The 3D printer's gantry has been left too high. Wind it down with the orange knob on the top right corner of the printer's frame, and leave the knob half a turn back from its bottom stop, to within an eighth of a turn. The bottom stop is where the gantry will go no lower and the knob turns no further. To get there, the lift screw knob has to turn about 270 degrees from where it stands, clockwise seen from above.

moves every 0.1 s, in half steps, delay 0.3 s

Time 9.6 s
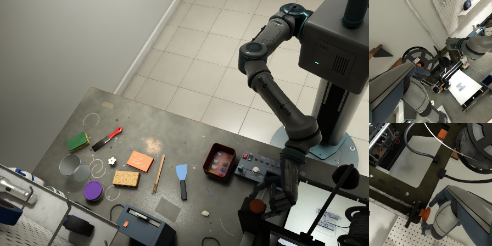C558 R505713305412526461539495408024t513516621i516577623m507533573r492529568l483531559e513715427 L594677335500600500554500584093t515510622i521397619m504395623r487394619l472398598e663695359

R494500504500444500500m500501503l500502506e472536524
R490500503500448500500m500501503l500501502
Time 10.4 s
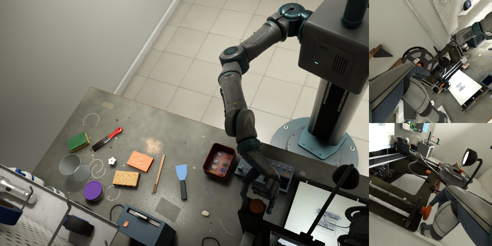C558 R504713306464527411592495462026t515516622i515578623m506536586r491531578l482532570e500728436 L593677335500600500554500584093t515510622i521397619m504395623r487394619l472398598e663695359

R500502500498480502500
R500500502500492500500
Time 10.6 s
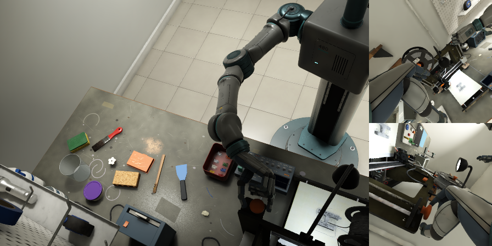C558 R503713306482527405598495480026t515516622i515578623m506536587r491531578l482532570e505728432 L593677335500600500554500584093t515510622i521397619m504395623r487394619l472398598e663695359

hold
hold
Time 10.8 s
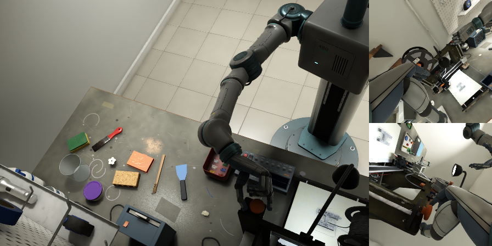C558 R503713305495526404600495494026t515516622i515578623m506536587r491531578l482532570e511724426 L593677335500600500554500584093t515510622i521397619m504395623r487394619l472398598e663695359

hold
hold
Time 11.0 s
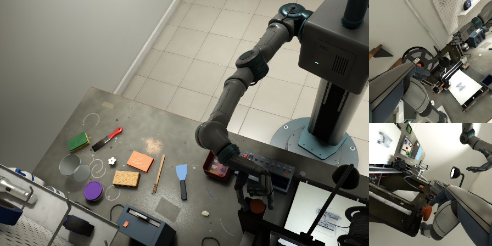C558 R504713306499526403600495498026t515516622i515578623m506536587r491531578l482532570e515721424 L594677335500600500554500584093t515510622i521397619m504395623r487394619l472398598e663695359

R500500500t500504500i500494500
R500498500
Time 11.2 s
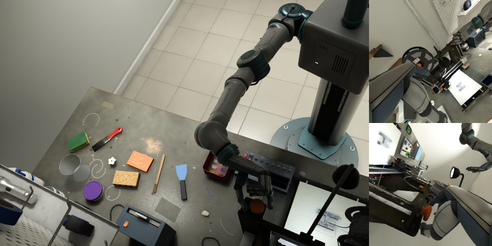C558 R504713306499526403600495497026t515516622i515578623m506536587r491531578l482532570e515721424 L593677335500600500554500584093t515510622i521397619m504395623r487394619l472398598e663695359

hold
R500500500i500497500
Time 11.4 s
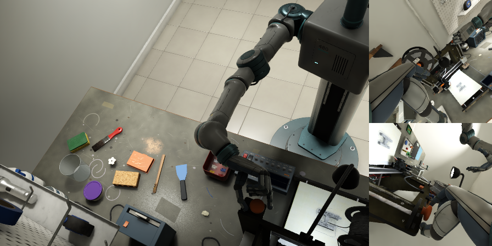C558 R504713306499526403600495497026t515516622i515578623m506536587r491531578l482532570e515721424 L593677335500600500554500584093t515510622i521397619m504395623r487394619l472398598e663695359

R500502500500502500500i500497500
R500502500t500503500
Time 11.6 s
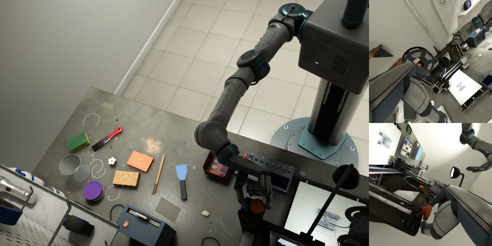C558 R504713306499526403600495497020t516519622i515573623m506536587r491531578l482532570e515721424 L593677335500600500554500584093t515510622i521397619m504395623r487394619l472398598e663695359

R500502500
R502502500t500504500i500498500
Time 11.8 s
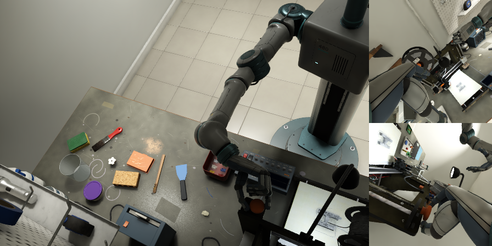C558 R504713306498526404600495497019t516520622i515572623m506536587r491531578l482532570e514721425 L594677335500600500554500584093t515510622i521397619m504395623r487394619l472398598e663695359

R500502500t500499500
R500502500500502500500t500499500i500498500
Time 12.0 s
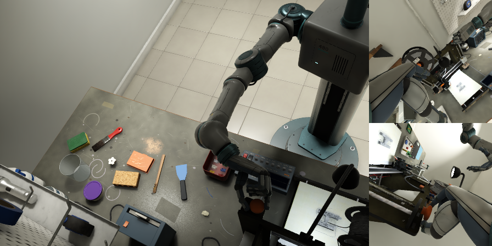C558 R504713306498526404600495496017t516521622i515570623m506536587r491531578l482532570e513722425 L593677335500600500554500584093t515510622i521397619m504395623r487394619l472398598e663695359

R502502500500508500500t500505499i500497500m500500499
R502502500500516500500t501513498i501492499m500499496r500499496l501499497
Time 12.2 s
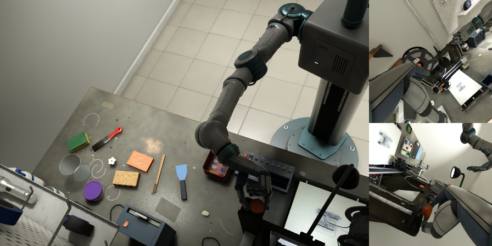C558 R504713306498526403600495496017t515521622i515570623m506536587r491531578l482532570e513722425 L593677335500600500554500584093t515510622i521397619m504395623r487394619l472398598e663695359

R502500500500522500500t501514497i501491498m500498496
R504500502500524500500t502513497i502490498m500498496r500499496l502499496
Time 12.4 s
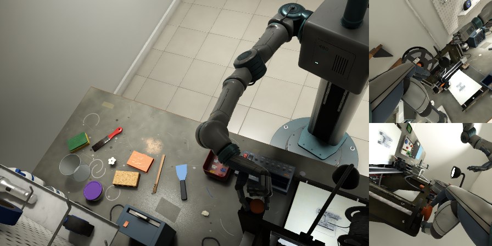C558 R504714306495526404600495494017t515521622i515569623m506536587r491531578l482532570e510724427 L594677335500600500554500584093t515510622i521397619m504395623r487394619l472398598e663695359

R506502502500528500500t502514496i502486497m500498496r500499496l502500496
R506500502500530500500t503517495i502484496m500498496r500499496l502500496
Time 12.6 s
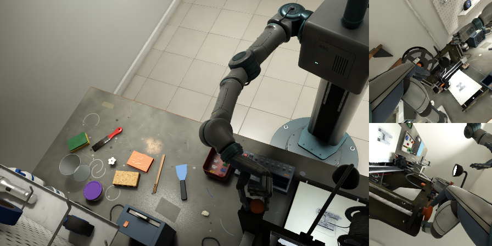C558 R504714306487526404599495486014t514523622i515569623m507535584r491531576l482531568e506728430 L593677335500600500554500584093t515510622i521397619m504395623r487394619l472398598e663695359

R506500502500532500500t503520494i502481496m500499496r500499496l501499496
R508500501500534500500t504522493i503479495m500499496r500499496l500499496
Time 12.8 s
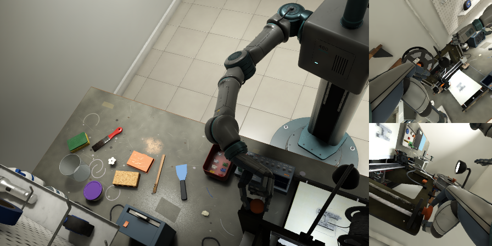C558 R504714306477526406597495475013t514523622i515569623m507534582r492530574l483531565e503729434 L593677335500600500554500584093t515510622i521397619m504395623r487394619l472398598e663695359

R508502501500534500500t504525492i504477494m500499496r500499496l500499496
R508502501500536500500m500499496r500499496
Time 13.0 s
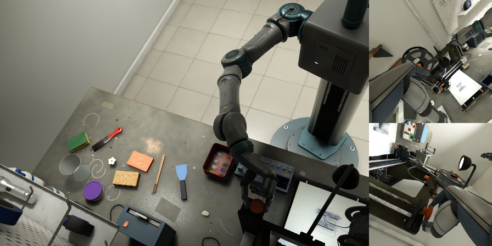C558 R504714305467526409593495464012t514523622i515568622m507533580r492530572l484531563e501729436 L593677335500600500554500584093t515510622i521397619m504395623r487394619l472398598e663695359

R510502499502536500500m500499496r500499496l500501498
R510502499502536500500t505524491m500499496r500500496
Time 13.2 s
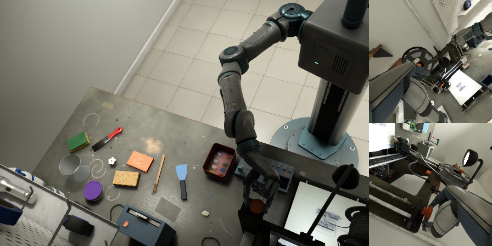C558 R504714305458526413589495455012t514523622i515568623m507533578r492529571l484530561e500727437 L593677335500600500554500584093t515510622i521397619m504395623r487394619l472398598e663695359

R510504499502538500500
R510504499500538500500m500500497r500500497l501500499
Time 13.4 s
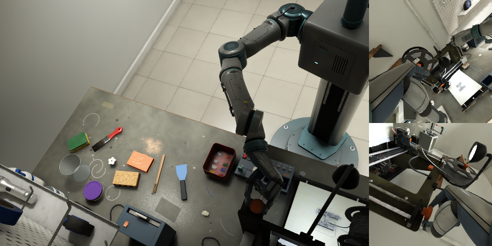C558 R504714306447526419583495444011t513524622i515568623m507532575r492529568l483530559e499723439 L593677335500600500554500584093t515510622i521397619m504395623r487394619l472398598e663695359

R510502499500536500500
R510502497502536500500e532478476
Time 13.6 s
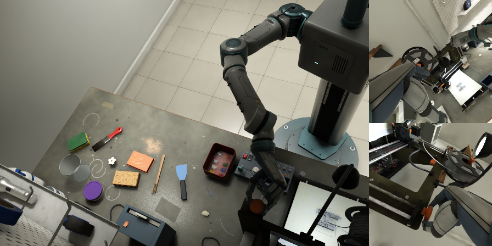C558 R504714305437526427575495434011t513524622i515568623m507532573r492528567l483531558e500719439 L593677335500600500554500584093t515510622i521397619m504395623r487394619l472398598e663695359

R510502497502534502500e538474471
R512502497502532502500
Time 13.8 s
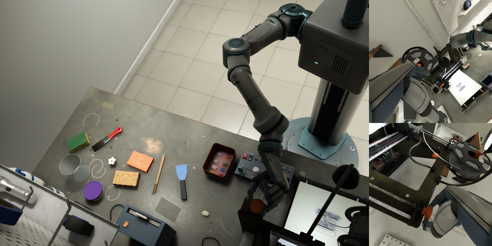C558 R504713305426526438562494422011t513524622i515569623m507532571r492528565l484531557e504717435 L593677335500600500554500584093t515510622i521397619m504395623r487394619l472398598e663695359

R512502497500530500500
R510504497500528500500t506524492m500501499r500501498l500500501
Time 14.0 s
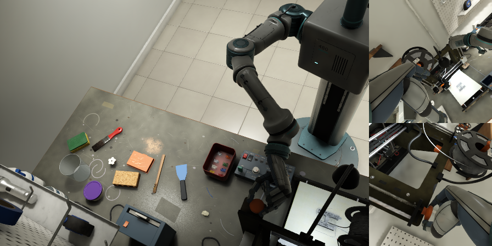C558 R504713305418526448552495415011t514524621i515569623m507532571r492528565l484531556e508714432 L593677335500600500554500584093t515510622i521397619m504395623r487394619l472398598e663695359

R510502499502524500500
R510502499502522500500
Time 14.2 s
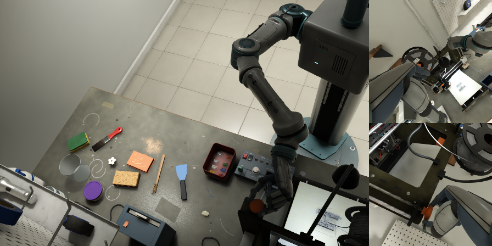C558 R504713305413526457543494410011t513524621i516568623m507532571r492528565l484531556e512712429 L593677335500600500554500584093t515510622i521397619m504395623r487394619l472398598e663695359

R510502499
hold
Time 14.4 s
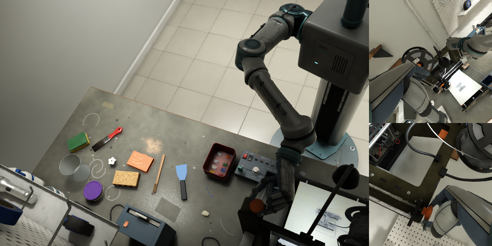C558 R504713305410526465535494406011t514524622i516569623m507533570r492529565l483531556e515711427 L593677335500600500554500584093t515510622i521397619m504395623r487394619l472398598e663695359

hold
hold
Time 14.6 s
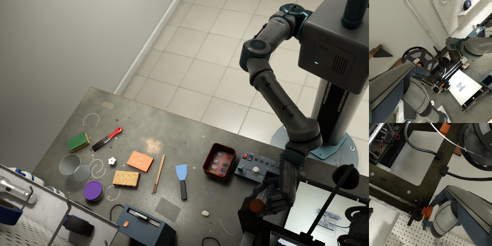C558 R504713305408526470530494405011t514524622i516569623m507533570r492529564l483531556e517711426 L593677335500600500554500584093t515510622i521397619m504395623r487394619l472398598e663695359

Rt505518495i502482496
R508500501t502506499i501494499r500500499
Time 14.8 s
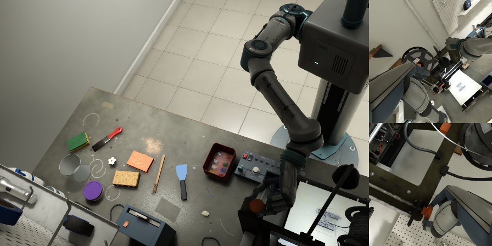C558 R504713305408526470530494405011t514524622i515569623m507533570r492529564l483531556e518711425 L593677335500600500554500584093t515510622i521397619m504395623r487394619l472398598e663695359

R508498501t500499500i500501500r500499500l501500500
R508496501502498500500t500497500i500503500r499500500l500500499
R506496504500488500500t500496499i500505500r500500499l499500500
R498496504500474500500t501493499i500509500m500500506r500501505l500499504
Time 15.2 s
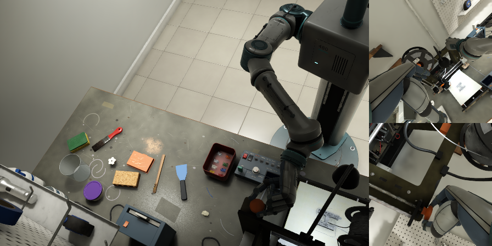C558 R504713305408526470530495405013t513523622i515570623m507533570r492529565l483531556e518711425 L593677335500600500554500584093t515510622i521397619m504395623r487394619l472398598e663695359

R490498507500458500500t502494500i500506500m500501506r500501506l500500509
R491498509500446500500t502497500m500503510
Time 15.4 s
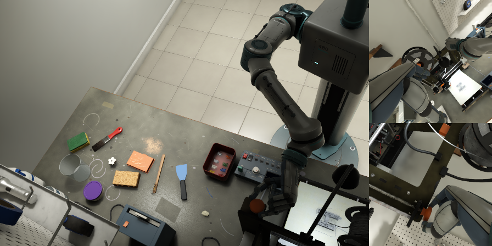C558 R505713305409526466534495406017t513520622i515572623m507533570r492529565l483531556e516711426 L594677335500600500554500584093t515510622i521397619m504395623r487394619l472398598e663695359

R491498509500444500500i500501500m499503509r499502508l500502508
R492498507500446500500t500501500m499502508r499502507l500501506
